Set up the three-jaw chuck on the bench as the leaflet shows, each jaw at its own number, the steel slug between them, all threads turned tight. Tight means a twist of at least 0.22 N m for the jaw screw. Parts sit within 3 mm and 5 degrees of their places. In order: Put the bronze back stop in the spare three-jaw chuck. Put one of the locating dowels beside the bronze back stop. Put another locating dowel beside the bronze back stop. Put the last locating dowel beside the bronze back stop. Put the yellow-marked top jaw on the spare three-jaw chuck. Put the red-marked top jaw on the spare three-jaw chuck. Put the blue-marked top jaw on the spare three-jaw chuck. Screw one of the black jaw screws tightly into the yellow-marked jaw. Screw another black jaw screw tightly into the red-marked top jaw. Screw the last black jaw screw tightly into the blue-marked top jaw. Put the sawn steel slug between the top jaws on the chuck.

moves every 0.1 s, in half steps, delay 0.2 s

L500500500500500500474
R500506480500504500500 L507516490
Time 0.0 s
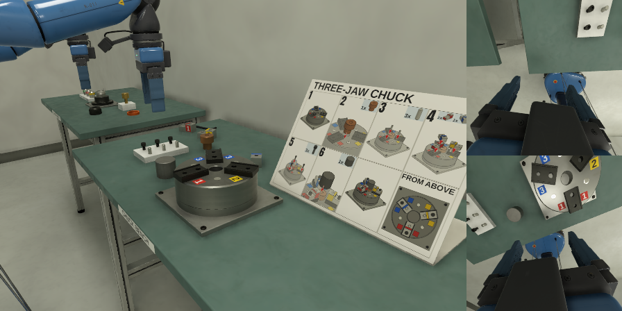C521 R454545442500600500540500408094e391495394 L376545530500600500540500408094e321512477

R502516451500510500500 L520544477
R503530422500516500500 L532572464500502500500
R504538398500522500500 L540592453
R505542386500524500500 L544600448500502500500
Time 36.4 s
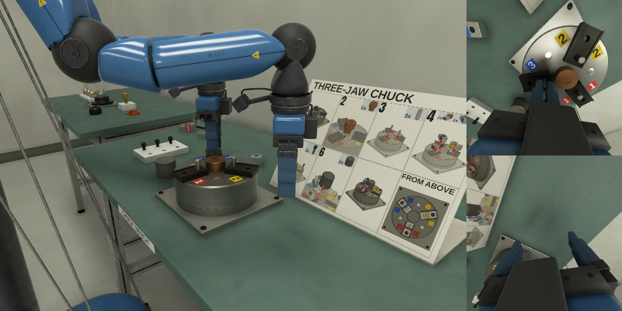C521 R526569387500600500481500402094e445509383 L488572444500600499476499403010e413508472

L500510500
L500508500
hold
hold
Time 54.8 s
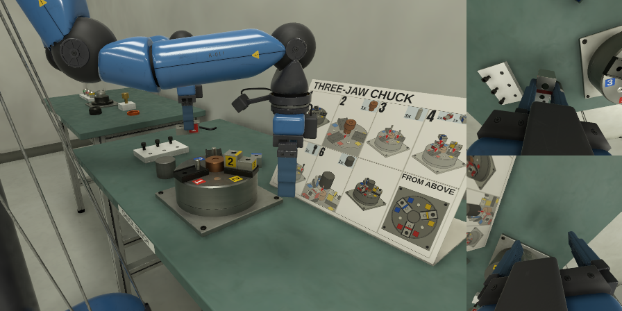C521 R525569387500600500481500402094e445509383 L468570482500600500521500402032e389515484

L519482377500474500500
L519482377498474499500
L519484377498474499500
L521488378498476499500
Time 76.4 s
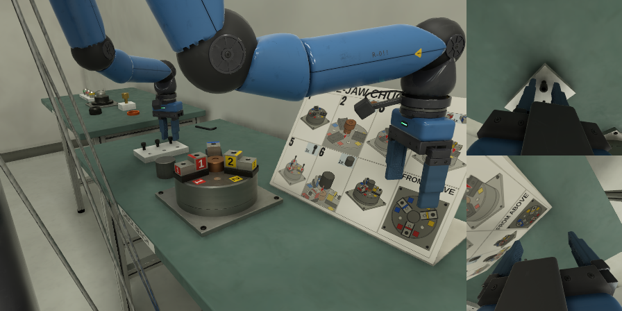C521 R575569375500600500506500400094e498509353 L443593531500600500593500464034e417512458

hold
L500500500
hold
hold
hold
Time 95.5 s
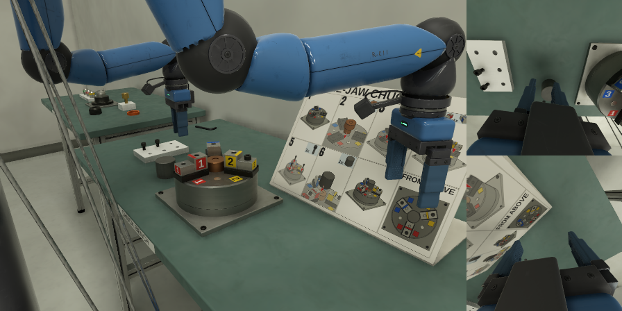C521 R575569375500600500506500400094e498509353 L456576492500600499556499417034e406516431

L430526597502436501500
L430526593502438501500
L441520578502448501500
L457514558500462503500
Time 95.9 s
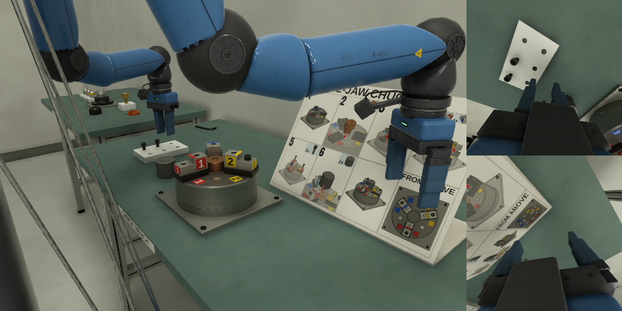C521 R575569375500600500506500400094e498509353 L441582513501600499589499454034e411516441

L478506533503480502500
hold
hold
L500500500
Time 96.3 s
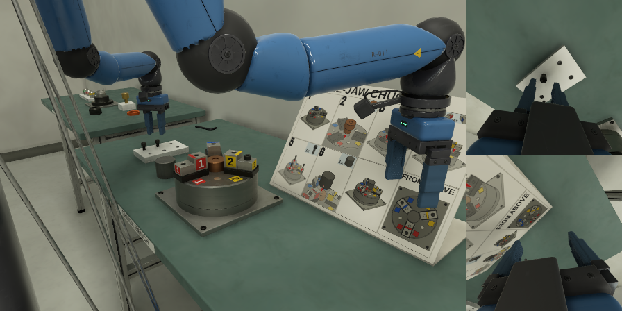C521 R575569376500600500506500400094e498509353 L433585523500600500597500477034e412515446

L500502500
L499516502
L499530502
L500534500
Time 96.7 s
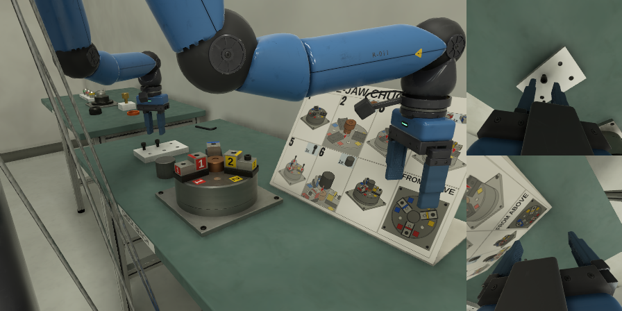C521 R575569375500600500506500400094e498509353 L433586523500600501597500476034e412515447

L500530500
L500518500500500500500
hold
hold
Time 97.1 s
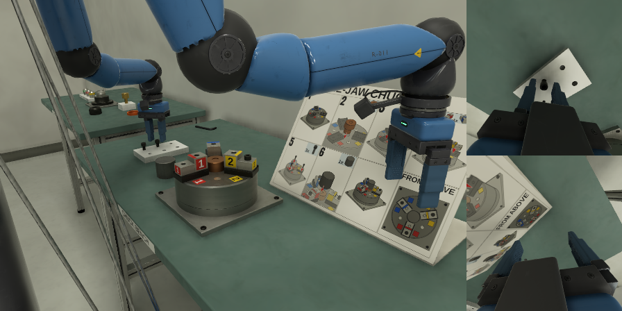C521 R575569375500600500506500400094e498509353 L433593523500600500597500476034e412515448

L500498500500500500466
hold
hold
hold
hold
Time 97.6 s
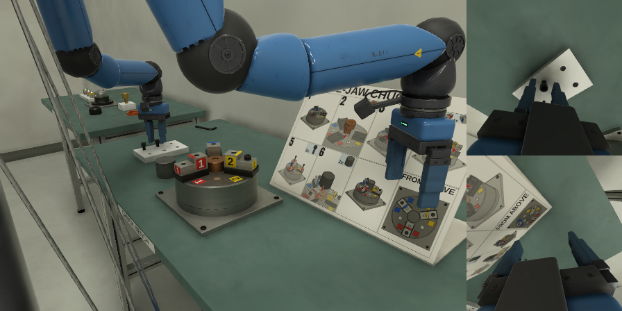C521 R575569375500600500506500400094e498509353 L433593523500600500597500476032e412515448

hold
hold
hold
L501466498
L503432492
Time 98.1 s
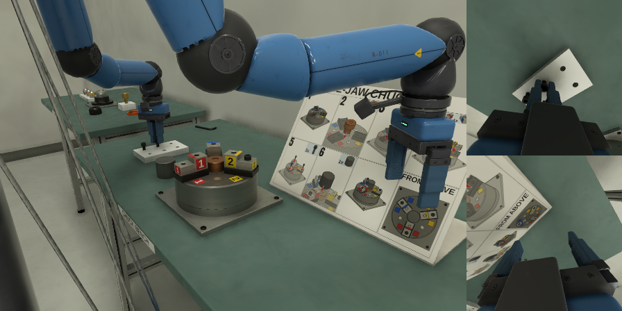C521 R575569375500600500506500400094e498509353 L433593523500600500597500476015e412515448

L512428467500506500500
L524440435497512500500
L534456408497518500500
L541470388500522500500
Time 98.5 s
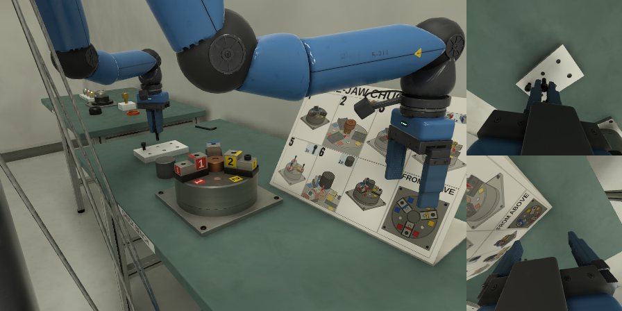C521 R575569376500600500506500400094e498509353 L435580518500600501596500473015e410516440

L545476379500524500500
L544476378498524499500
L543478380497522498500
L544478381497522500500
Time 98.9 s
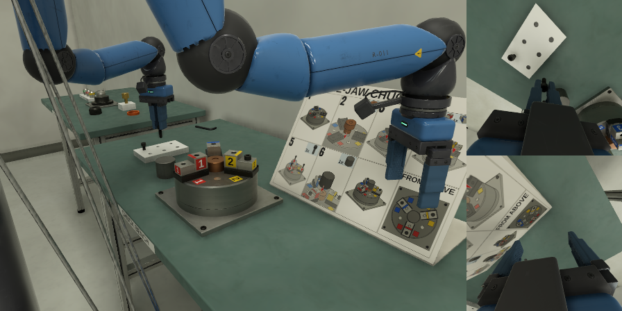C521 R575569375500600500506500400094e498509353 L444573494499600501591501458015e401515424

L544478381497524500500
L544478381498524499500
L544476381498522499500
L545476379496522499500
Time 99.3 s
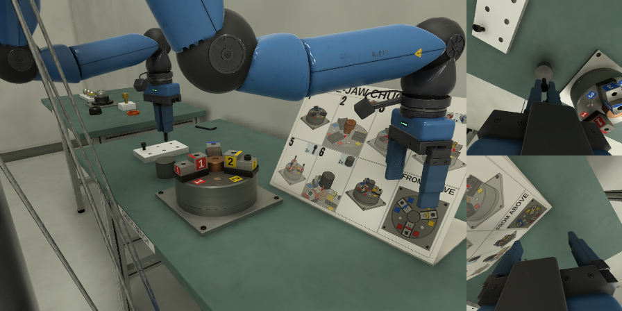C521 R575569375500600500506500400094e498509353 L454568468499600501582501443015e388513422

L544478378496524499500
L544478381497522500500
L543478385497522500500
L539484394497520500500
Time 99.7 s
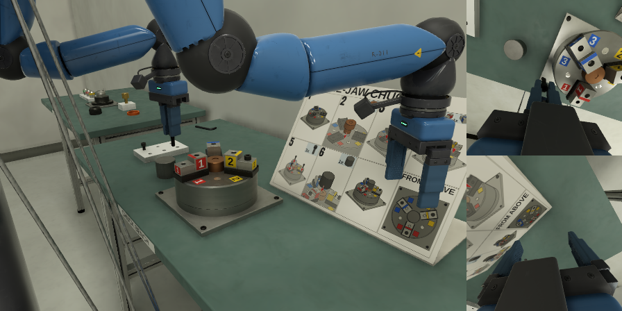C521 R575569375500600500506500400094e498509353 L464562442500600501571501429015e387513434

L529504422497514500500
L517524450498510499500
L508520476
L500506493
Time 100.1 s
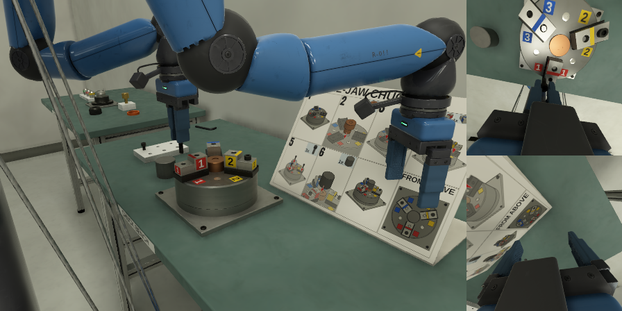C521 R575569375500600500506500400094e498509353 L472561422500600500561501421015e395515438

hold
hold
hold
hold
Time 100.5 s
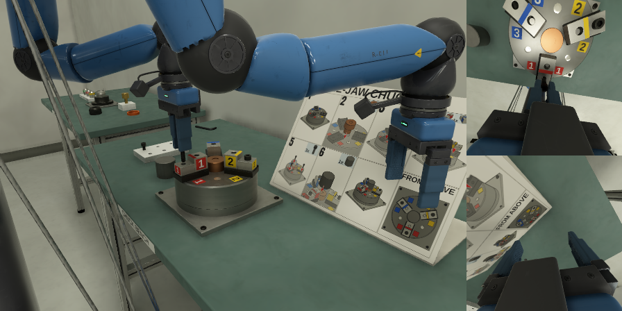C521 R575569375500600500506500400094e498509353 L473563420500600500560500420015e395515438

L500502500
L498504499
L497506500
L499506502
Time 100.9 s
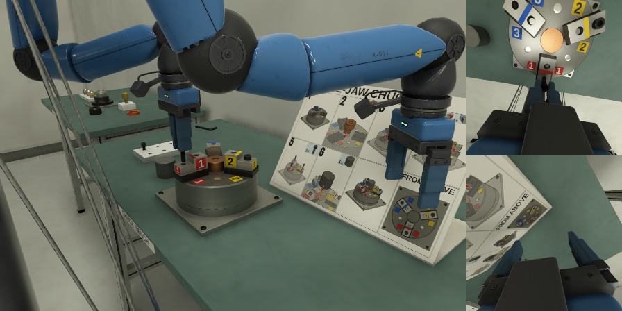C521 R575569375500600500506500400094e498509353 L473564420500600500560500420015e395515438

hold
L501502498
L501502498
L500502500
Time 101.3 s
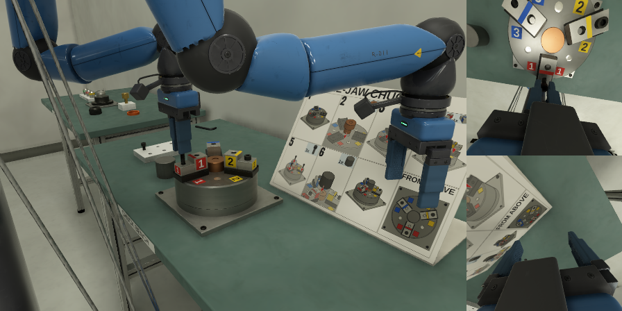C521 R575569375500600500506500400094e498509353 L472565420500600500560500420015e395515438

L500504500
L500506500
L500508500
L500510500
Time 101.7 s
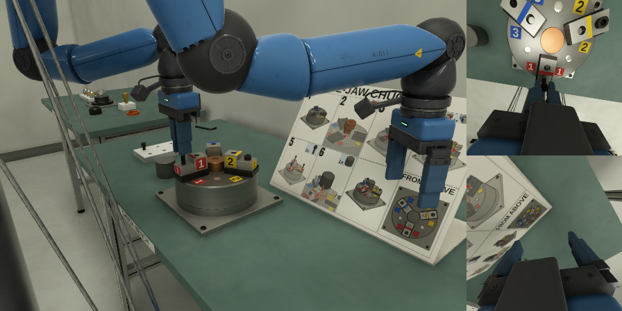C521 R575569375500600500506500400094e498509353 L473566420500600500560500420015e395515438

L500512500
L500512500
L500510500
L500510500
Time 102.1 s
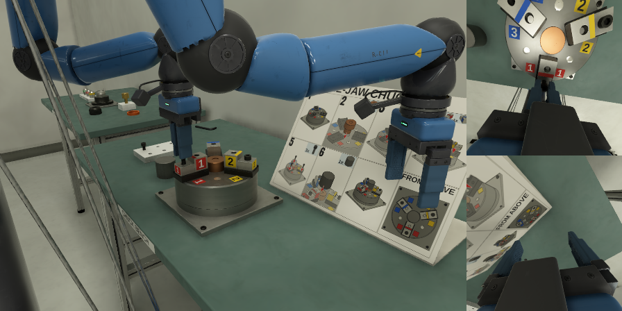C521 R575569375500600500506500400094e498509353 L473568420500600500560500420015e395515438

L500510500
L500508500
L500504500
hold
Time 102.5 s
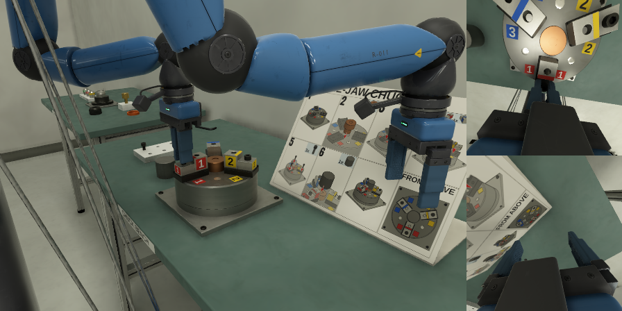C521 R575569375500600500506500400094e498509353 L473570420500600500560500420015e395515438

hold
L500500500
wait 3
L500500500500500500510
L500500500500500500503
hold
L500502503
